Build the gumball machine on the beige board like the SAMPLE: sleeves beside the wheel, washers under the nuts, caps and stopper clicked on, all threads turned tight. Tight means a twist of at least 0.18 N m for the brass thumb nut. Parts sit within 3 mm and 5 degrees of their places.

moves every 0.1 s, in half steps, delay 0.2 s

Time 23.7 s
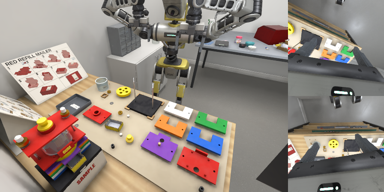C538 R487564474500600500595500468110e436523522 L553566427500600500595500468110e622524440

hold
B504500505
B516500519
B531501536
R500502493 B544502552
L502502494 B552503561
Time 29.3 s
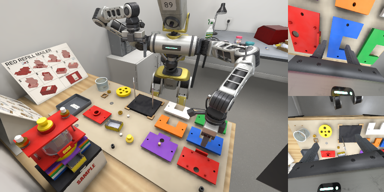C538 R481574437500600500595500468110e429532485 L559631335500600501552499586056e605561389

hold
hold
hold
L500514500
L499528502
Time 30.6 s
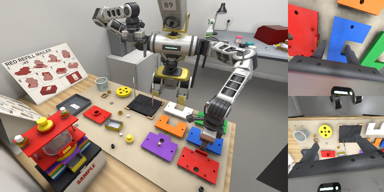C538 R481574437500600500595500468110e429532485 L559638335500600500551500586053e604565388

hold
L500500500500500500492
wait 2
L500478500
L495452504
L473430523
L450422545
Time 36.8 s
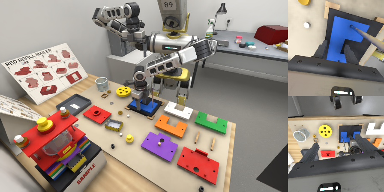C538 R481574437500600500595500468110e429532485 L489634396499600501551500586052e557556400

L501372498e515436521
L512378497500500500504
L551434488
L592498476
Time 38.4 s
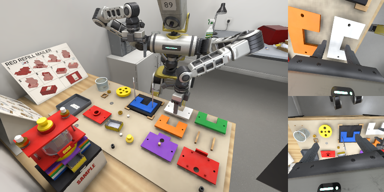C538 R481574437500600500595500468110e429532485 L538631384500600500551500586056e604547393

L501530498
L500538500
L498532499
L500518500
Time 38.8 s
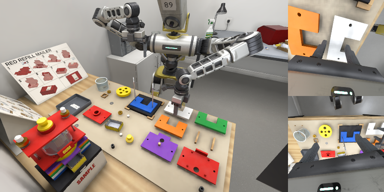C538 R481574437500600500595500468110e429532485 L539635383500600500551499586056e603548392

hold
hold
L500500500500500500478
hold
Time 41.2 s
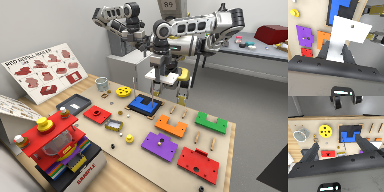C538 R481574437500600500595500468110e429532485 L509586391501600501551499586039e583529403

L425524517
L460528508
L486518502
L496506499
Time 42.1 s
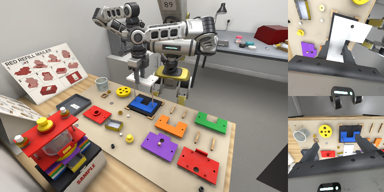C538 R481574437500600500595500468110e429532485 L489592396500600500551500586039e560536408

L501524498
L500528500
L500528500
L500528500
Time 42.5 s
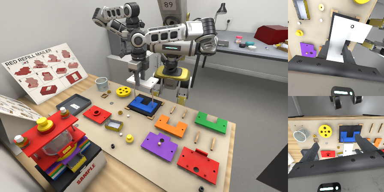C538 R481574437500600500595500468110e429532485 L489595396500600500551500586039e560537407

L500524500
L500514500
hold
hold
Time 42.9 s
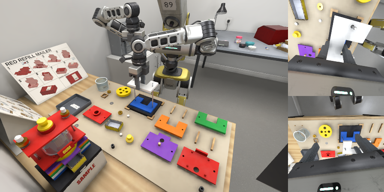C538 R481574437500600500595500468110e429532485 L489600396500600500551499586039e560539406

L500500500
L500490500
L500488500
hold
hold
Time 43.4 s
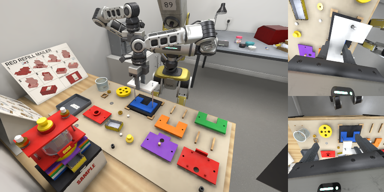C538 R481574437500600500595500468110e429532485 L489600396500600500551500586039e560539406

hold
L502502501
L502504501
L502510501500500503500
L502516501
L501512498
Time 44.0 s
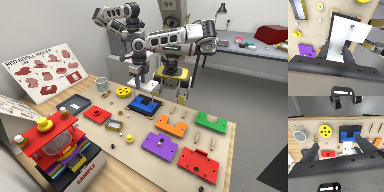C538 R481574437500600500595500468110e429532485 L489599396500600500551500586039e560539406

hold
L500500500
hold
L500504500
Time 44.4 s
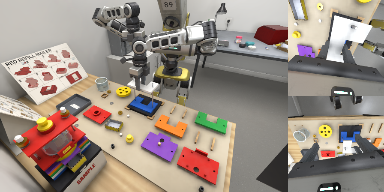C538 R481574437500600500595500468110e429532485 L489602396499600500551500586039e561539405

L500522500
L500544500e495512496
L500564500
L500576500
L500582500
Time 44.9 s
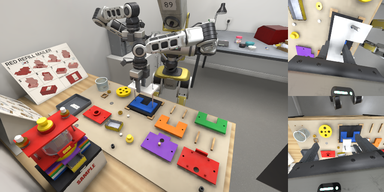C538 R481574437500600500595500468110e429532485 L489606396499600501551500586039e561541404

L500582500
L500576500500498500500
L500564500
L500548500
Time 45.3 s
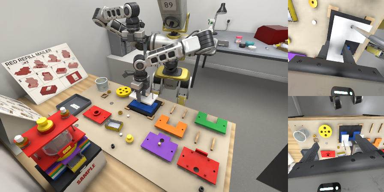C538 R481574437500600500595500468110e429532485 L489623396499600501551500586039e559548402

L500532500
L500516500
hold
hold
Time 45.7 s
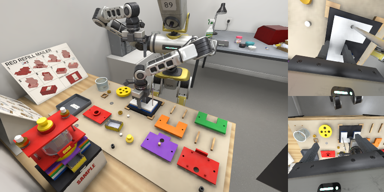C538 R481574437500600500595500468110e429532485 L489634396499600501551500586039e557554401

L500504500500500500513
hold
hold
hold
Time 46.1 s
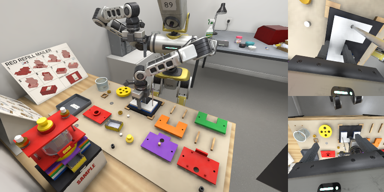C538 R481574437500600500595500468110e429532485 L489635396499600500551500586052e557554401

L500494500
L500474497
L496454489500500500504
L475450459
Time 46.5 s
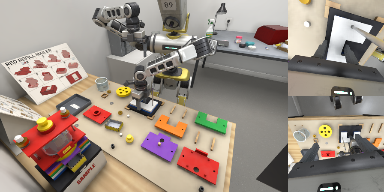C538 R481574437500600500595500468110e429532485 L489634396499600500551500586052e557554401

L457456431
L468466409
L497474399
L538486414
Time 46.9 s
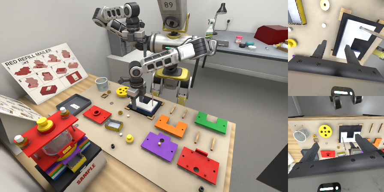C538 R481574437500600500595500468110e429532485 L483624386499600501551500586056e553555403

L574498447e562474463
L596506471
L615510483
L628514485
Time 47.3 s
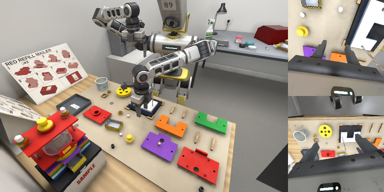C538 R481574437500600500595500468110e429532485 L493622370499600500551500586056e556557400

L636514484
L635514485
L635514485e614484497
L635516485500502497500
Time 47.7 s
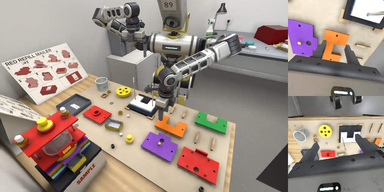C538 R481574437500600500595500468110e429532485 L521625367499600500551501586056e582550392

L635516485e617510509
L635514485501500498500e621526514
L633516484e621542522
L625514485
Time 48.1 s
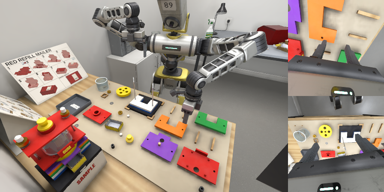C538 R481574437500600500595500468110e429532485 L550628364499600499551501586056e608548393

L597510490
L565506493
L534504495
hold
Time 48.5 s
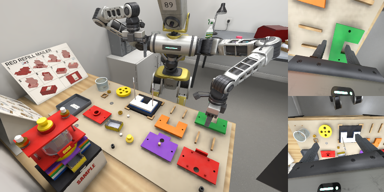C538 R481574437500600500595500468110e429532485 L573631361499600500551500586056e630555399

hold
hold
hold
L500514500
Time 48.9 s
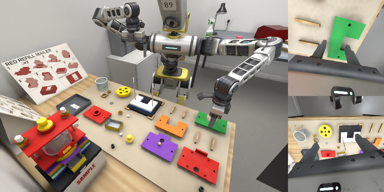C538 R481574437500600500595500468110e429532485 L576631361500600500551500586056e633556400

L500530500e504526495
L500536500
L500532500
L500518500
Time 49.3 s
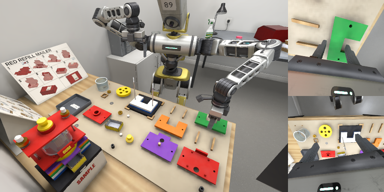C538 R481574437500600500595500468110e429532485 L576635361500600500551500586056e633558400

hold
hold
L500500500500502500478
hold
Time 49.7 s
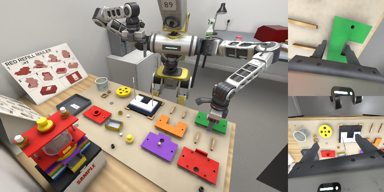C538 R481574437500600500595500468110e429532485 L576638361500600500551500586056e633561399

L500500500500500500500
hold
hold
L499500502500500500492
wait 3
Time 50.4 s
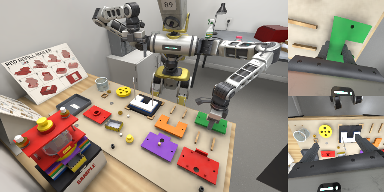C538 R481574437500600500595500468110e429532485 L576638361500600500552500586039e633561399

L500476500
L494452501
L469430512
L437422525
L414420536
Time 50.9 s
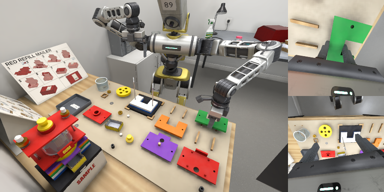C538 R481574437500600500595500468110e429532485 L575634361500600500552500586039e633559400

L404424539e436452485
L402428539e429450488
L400428541
L400426541
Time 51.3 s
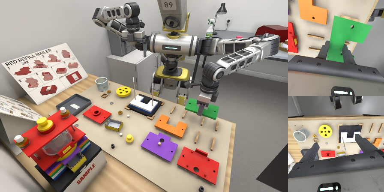C538 R481574437500600500595500468110e429532485 L559617368500600500552500586039e624551397

L400426541
L400428541
L400428541e409460512
L398436541e404464519
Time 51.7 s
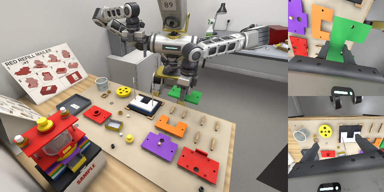C538 R481574437500600500595500468110e429532485 L538601376500600500552500586039e607542396

L394448543
L388474544
L384498546
L394512543
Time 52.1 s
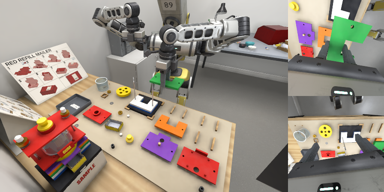C538 R481574437500600500595500468110e429532485 L516588385500600500551500586039e586535399

L408514537
L439520525
L468524513
L489516502
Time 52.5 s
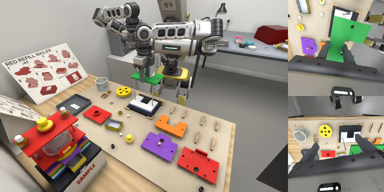C538 R481574437500600500595500468110e429532485 L493588394501600500552499586039e564537405

hold
hold
hold
L500500500
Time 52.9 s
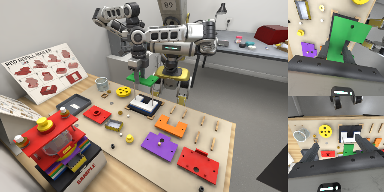C538 R481574437500600500595500468110e429532485 L489592396500600500552500586039e560539406

hold
L502504501
L503508500
L501516498
L500524500
L500528500e500504497
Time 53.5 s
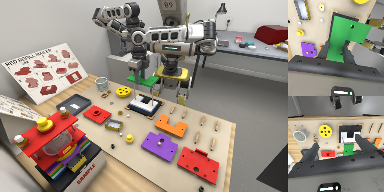C538 R481574437500600500595500468110e429532485 L489593396500600500552500586039e561540405

L500528500
L499526502
L502524501
L500514500
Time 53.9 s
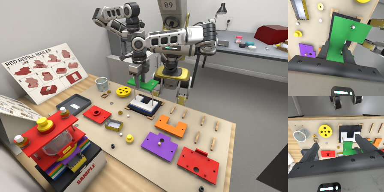C538 R481574437500600500595500468110e429532485 L489599396500600500552500586039e561541405

L500506500
hold
hold
L500518500
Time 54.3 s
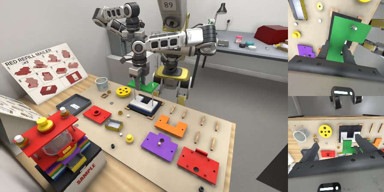C538 R481574437500600500595500468110e429532485 L489602396500600500552500586039e561542404

L500540500
L500560500
L500572500
L500578500
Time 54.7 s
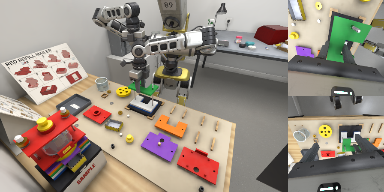C538 R481574437500600500595500468110e429532485 L489607396500600500552500586039e560544403

L500578500
L500568500
L499556502
L500542500
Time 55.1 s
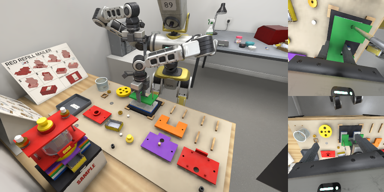C538 R481574437500600500595500468110e429532485 L489624396500600500552500586039e559551400

L500530500
L500514500
L500504500
hold
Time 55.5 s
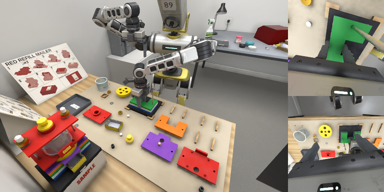C538 R481574437500600500595500468110e429532485 L489632396500600500552500586039e558556399

hold
L500502500500500500513
hold
hold
hold
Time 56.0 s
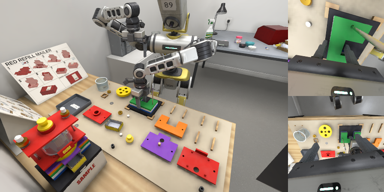C538 R481574437500600500595500468110e429532485 L489632396500600500552500586052e558557399

L500486497
L496462495
L489452472500500500496
L473462435
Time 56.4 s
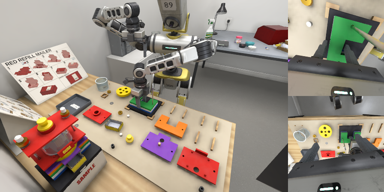C538 R481574437500600500595500468110e429532485 L489630396500600500552500586052e558556399

L480482409
L528500404e511516488
L580514408e560498465
L609520416
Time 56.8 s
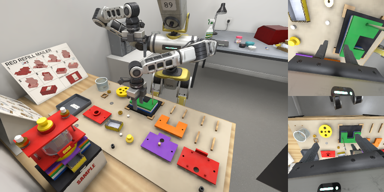C538 R481574437500600500595500468110e429532485 L486624382500600501552499586048e554558401

L616524427
L614522433
L604520443
L579516456
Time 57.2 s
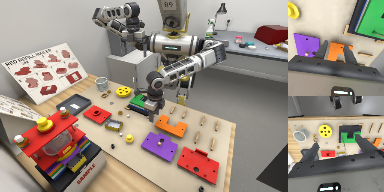C538 R481574437500600500595500468110e429532485 L509628364500600500552500586048e571558393

L549512474
L522504487
hold
hold
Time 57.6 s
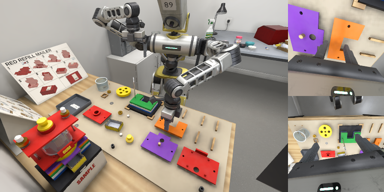C538 R481574437500600500595500468110e429532485 L523631356500600500552500586048e585559390

hold
L499516502
L500532500
L500538500
L500530500
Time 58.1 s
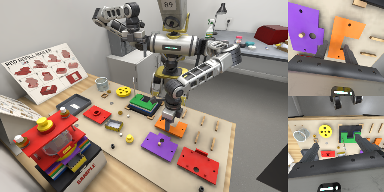C538 R481574437500600500595500468110e429532485 L524632356500600500552500586048e585559389

L500518500
hold
hold
L500498500500500500486
